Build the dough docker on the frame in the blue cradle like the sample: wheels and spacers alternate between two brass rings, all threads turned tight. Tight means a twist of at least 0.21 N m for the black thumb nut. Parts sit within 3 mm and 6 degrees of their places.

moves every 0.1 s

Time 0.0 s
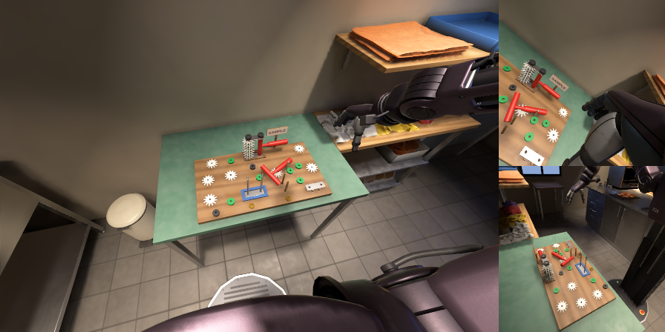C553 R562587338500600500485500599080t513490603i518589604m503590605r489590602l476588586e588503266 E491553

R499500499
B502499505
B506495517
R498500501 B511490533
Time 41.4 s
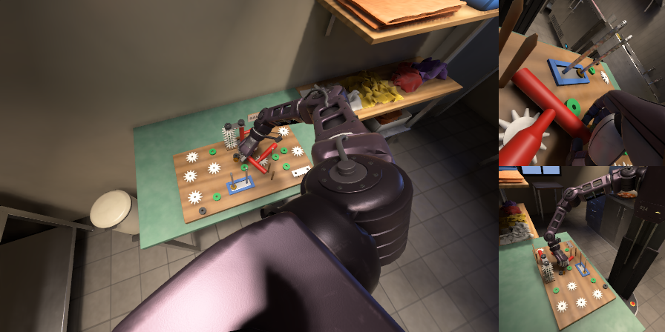C562 R493669348486599508433496426009t514522590i515553591m505537561r492534555l482533549e544581329 E461562

Ri501493497
R500499499t501509497i502492497m500500497l500500498
R500498499m500500497r500500498l501500498
R500497499i501491496r500500498
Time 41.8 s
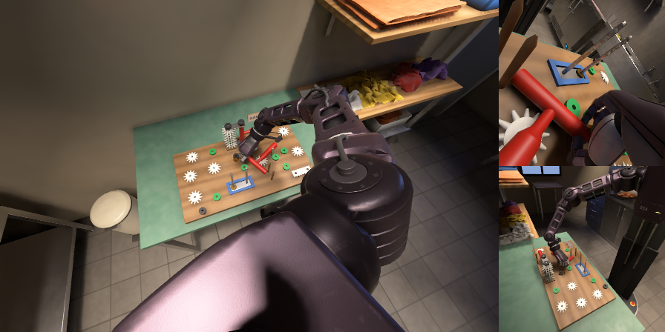C562 R494669348486599508433496426008t515524590i516552592m505537557r492534552l483533547e544580329 E461562

Rm500500497r500500498l500500498
R499496499
R498493500m500500498r500500498l500500498
R498486500499501499500m500500498r500500498
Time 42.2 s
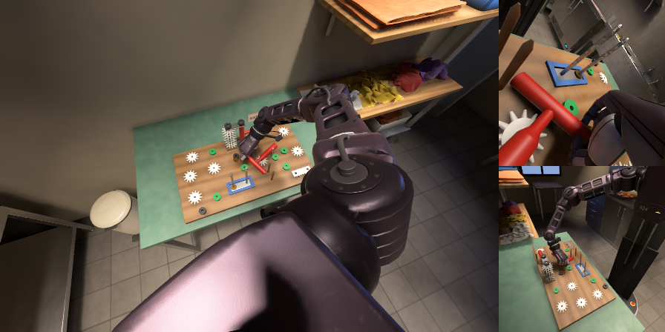C562 R493668349486599508433496426008t515524590i515552592m505537555r492534550l482533545e545580329 E461562

R497479501498501498500
R497472501497500496500
R498466501495500493500m500501499r499501499l500501499
R499462500492500490500
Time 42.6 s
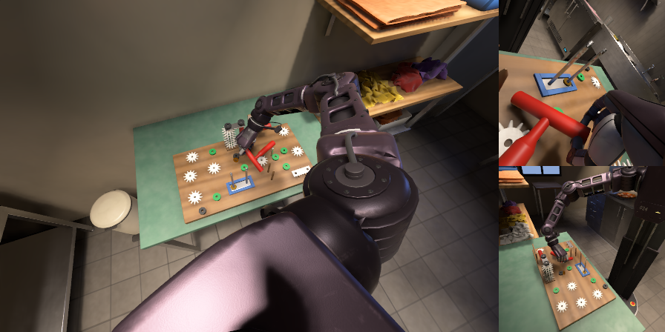C562 R493656349492600503432497427008t515524591i515552591m505538553r492534548l482534543e547573331 E461562

R499460499489501487500
R500462496487502485500
R501464493485505483500r500501499l500501500e489482507
R503469488484508482500
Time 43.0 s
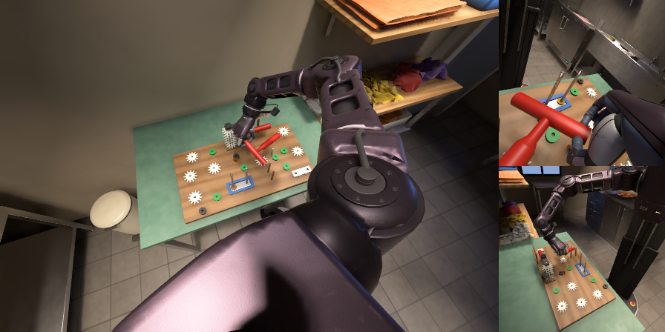C562 R494642347512598485428498431008t515524591i515552591m505538553r491535547l482535543e544566333 E461562

R505474485483512483500
R506481482483514485500
R506486482485514487500
R505492484487512490500
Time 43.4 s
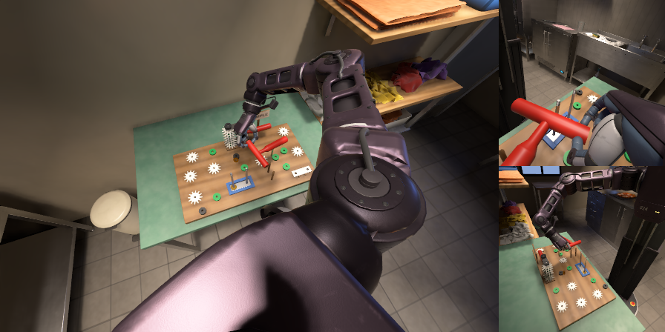C562 R497635340525589461417500445008t514524591i515552591m505538553r491535547l482535543e544563334 E461562

R503496488490509493500
R502499492493506495500
hold
hold
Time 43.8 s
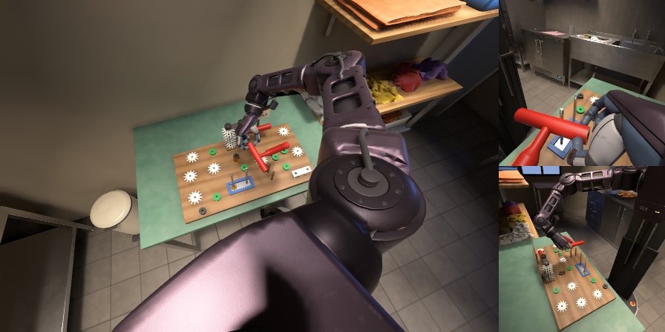C562 R498634337527584452413500451009t514523591i515552591m505538553r491535547l482535543e545564334 E461562

hold
Rt502509495i501492497r500501500
hold
Rt502508495i501493497
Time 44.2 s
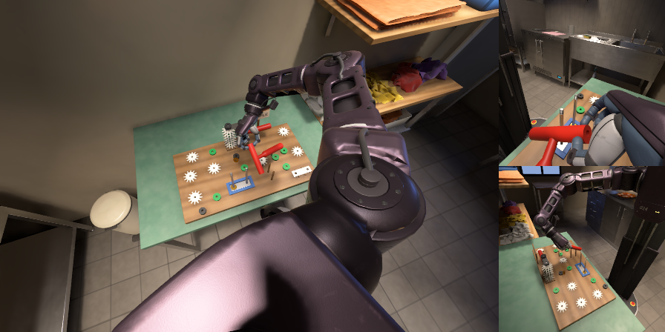C562 R498634337527584452413500451009t514524591i515552592m505538553r491536547l482535543e545564334 E461562

hold
Rt501507496i501493497
hold
hold
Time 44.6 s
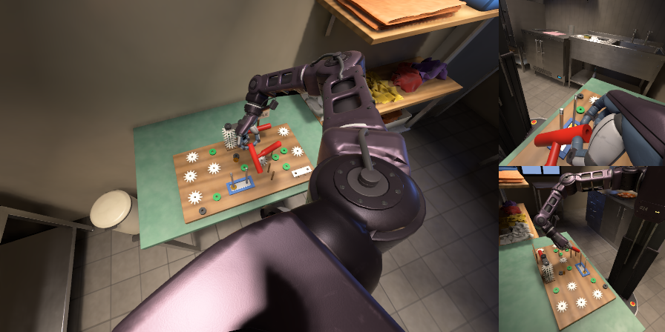C562 R498634337527584452413500451008t515524591i515552592m505538553r491536547l482535543e545564334 E461562

Rt501512494i502489495m500500501
R499497498t502518490i503484491
R499489497502500501500i503483490
R499479495504500502500t502519489i503482490m500500499
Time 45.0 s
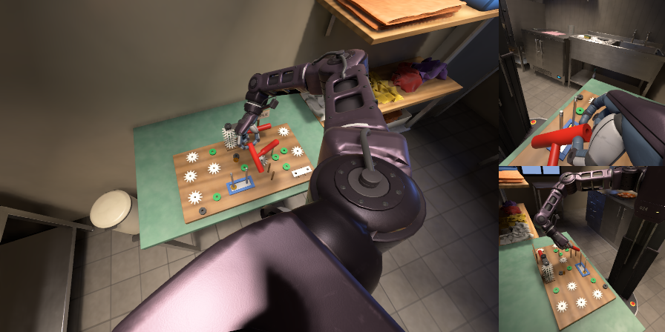C562 R497632337526584453413500451008t514524591i517552592m505538554r491536547l482535543e546563333 E461562

R499467489511499506500t503519489e528476494
R498458482518498510500i502482489
R497457474525496514500
R496461469529496517500
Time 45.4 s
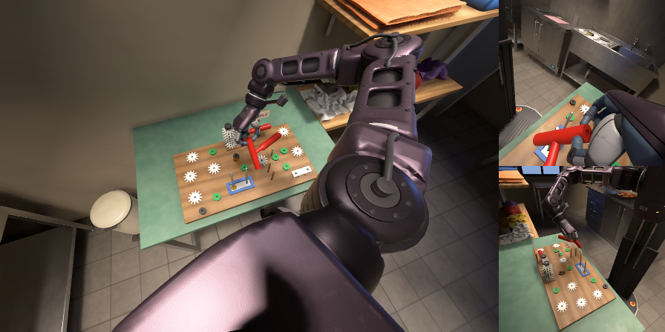C562 R496618331515597478415501448008t515524591i515552592m505538553r491536547l482535543e561554328 E461562

R495469466531496519500
R495477467530496520500
R496490473524496517500
R497500481517497512500
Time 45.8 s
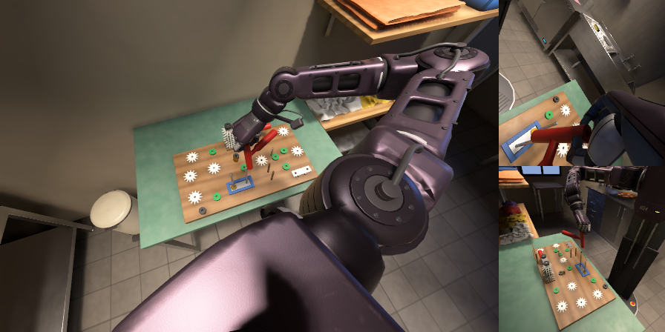C562 R494610322491598516417501444008t516524591i515552592m505538553r491536547l482535543e577552317 E461562

R498504490
R498502496503500502500
hold
hold
hold
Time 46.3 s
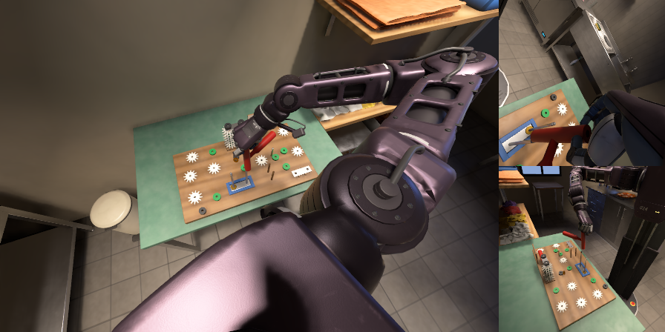C562 R493611320488597520417501444008t516524591i515552592m505538553r491536547l482535543e579552314 E461562

R500503499505500502500
R500506498510500505500
R500505498508500505500
hold
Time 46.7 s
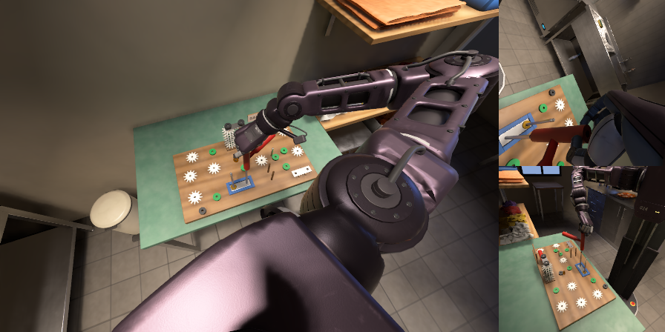C562 R493613320483594529417502444008t516524591i515552592m505538553r491536547l482535543e581553312 E461562

R499500499501500500500
hold
hold
R499499499
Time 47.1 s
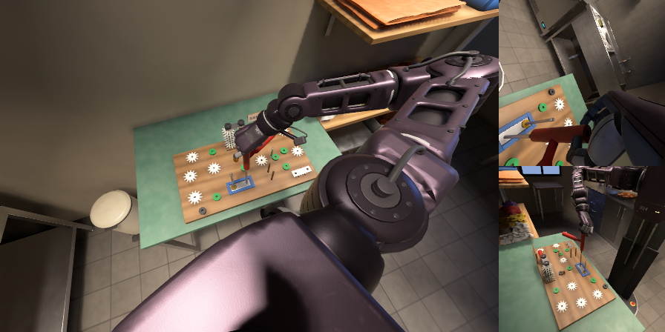C562 R493613320483594529417502444008t516524591i515552592m505538553r491536547l482535543e581553312 E461562

R499497499500495500500
R499494499501488500500
R498496500501482499500
R498502499501481499500
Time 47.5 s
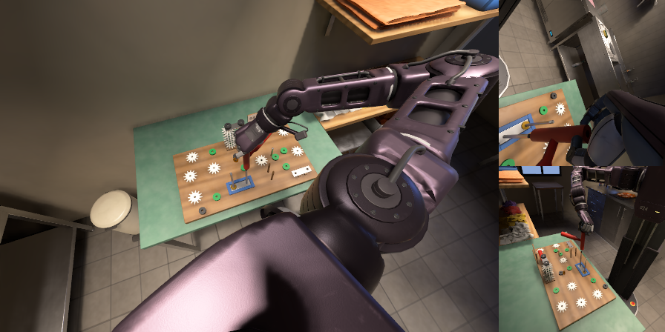C562 R493612320479594527425503434008t516524591i515552592m505538553r491536547l482535543e580553313 E461562

R498505500501486499500
R499504499
R499501499500498500500
hold
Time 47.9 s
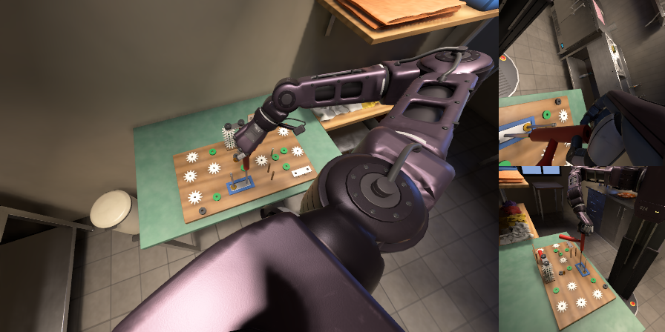C562 R493613320476594525434504425008t516524591i515552592m505538553r491536547l482535543e579553315 E461562

hold
hold
R499502500
R498504500
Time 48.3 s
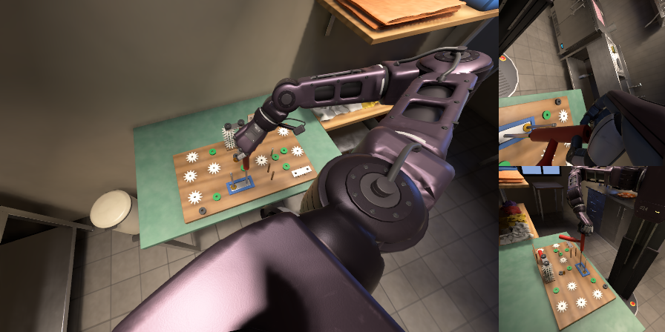C562 R493614320476594525434503425008t516524591i515552592m505538553r491536547l482535543e578553315 E461562

R498506500
R498505500
R499505500
R499505499
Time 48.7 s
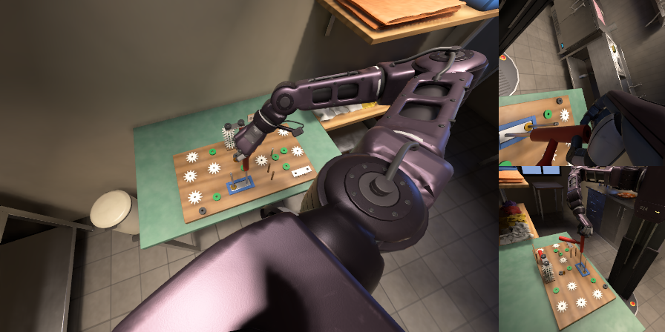C562 R493616320476594525434503425008t516524591i515552592m505538553r491536547l482535543e578553316 E461562

R499506499
R499506499t500519488
R499505499
hold
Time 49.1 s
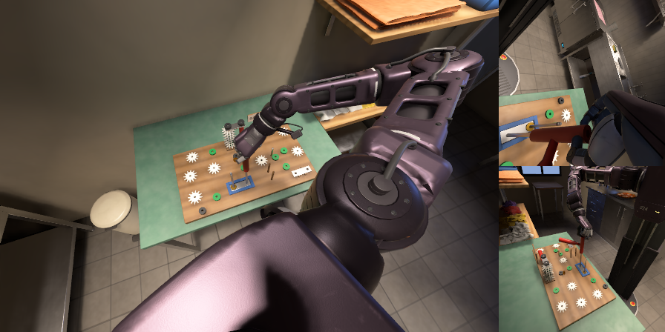C562 R493618320476594525434503425008t515524591i515552592m505538553r491536547l482535543e577553317 E461562

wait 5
R499500500
hold
hold
hold
R500506498502506501500t500515491i503484491
R501512498502512502500t500513493i503486493
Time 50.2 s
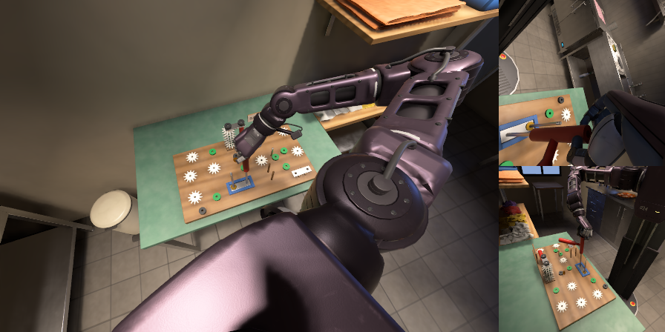C562 R492618320476593526433503426008t515525591i515553592m505538553r491536547l482535543e577553316 E461562

R502519497499517499500t500511494i502488494
R500523499494518496500t501508496i499489495
R498520500490518493500i499490495
R497517499487517491500t502507497i501491495
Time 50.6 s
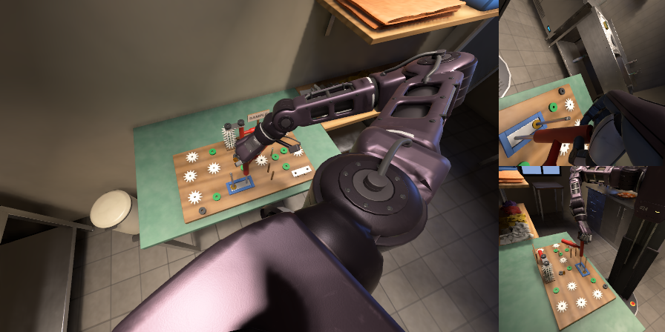C562 R493626320486596525417502444008t513525590i514553593m505538553r491536547l482535543e576555317 E461562

R497516499485517490500t501506497
R498517499484517491500
R499517499484517492500t501505498i501492496e486502511
R499517500483517494500
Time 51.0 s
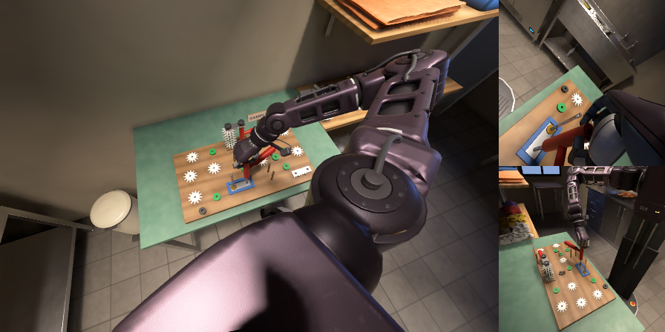C562 R493633319501600505407503464008t514524590i515553593m505538553r491536547l482535543e571556322 E461562

R498516501483516495500
R498517500483516495500
R498515500484515496500
R499513500487513498500
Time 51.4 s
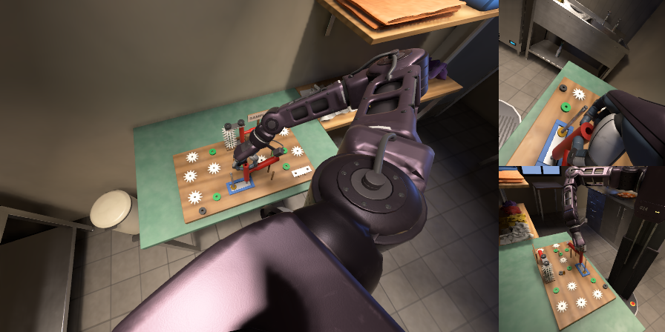C562 R493640319506598481401503484008t514524591i515553593m505538553r491536547l482535543e566558325 E461562

R499507500492508499500
R499503499
hold
hold
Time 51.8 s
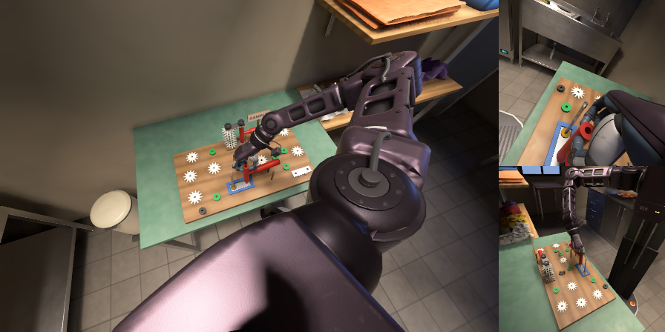C562 R493642319505596473400503491008t514524591i515553593m505538553r491536547l482535543e565560325 E461562

hold
hold
hold
R500499498
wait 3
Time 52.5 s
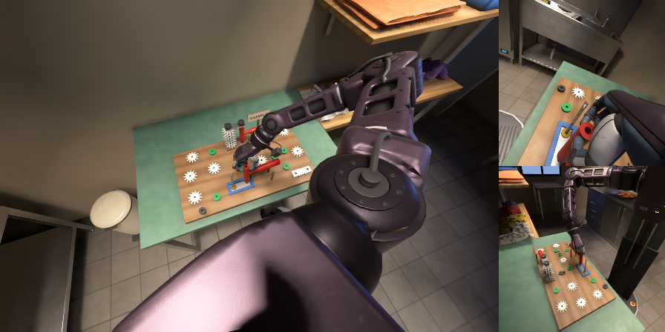C562 R493642319505596474400503491008t514524591i515553593m505538553r491536547l482535543e565560325 E461562

R499500499500502500500
R499501499500506500500
R499502498499508500500
R499504499
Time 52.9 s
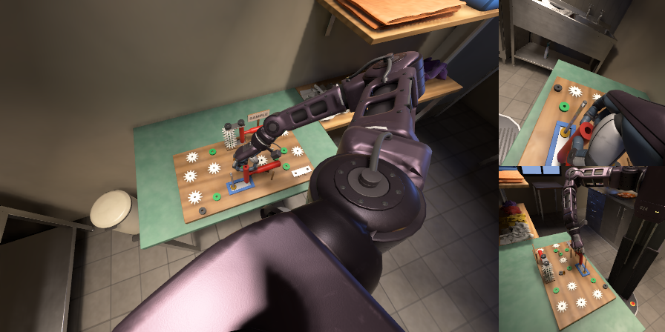C562 R493642319503596472400503498008t514524591i515553593m505538553r491536547l482535543e566560325 E461562

R499505499
R499506499
R499506499
R500506499
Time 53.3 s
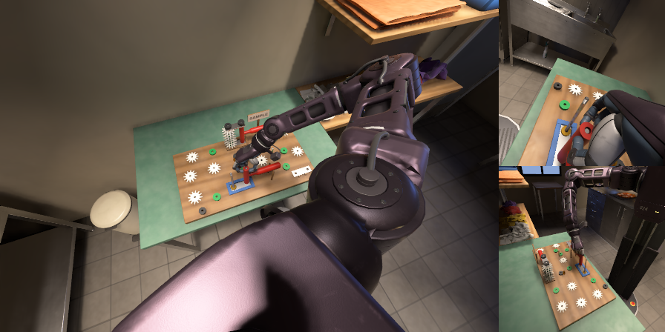C562 R493645319503596472400503498008t514524591i515553593m505538553r491536547l482535543e565561325 E461562

R500506499t500503499i501494497
R499506499t500502499i501495497m500500502r500500501l500499501
R499506499m500499503r500499502l501499502
R499506499m500499503r500499502
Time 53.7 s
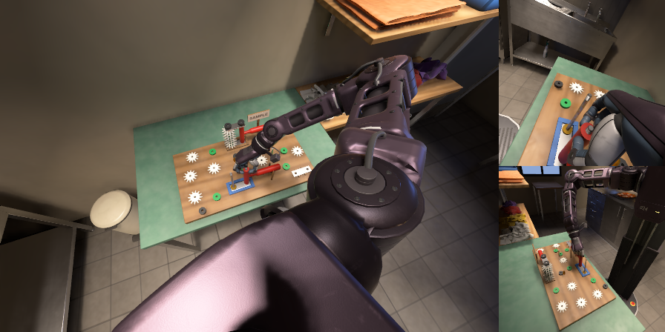C562 R493647319503596472400503498007t514524591i515551592m505537554r492535549l482534544e564562326 E461562

R499499499t501503499m500499503
hold
hold
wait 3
R500500499t501504498i501495497
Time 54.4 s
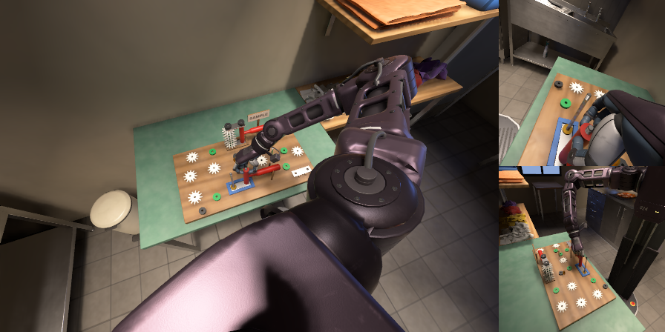C562 R493647319503596472400503498007t514524591i515552592m505537556r492535550l482534545e564562325 E461562

R500502499m500501499r500500499
R500503499l500500499
R499503499
R499501499501500499500
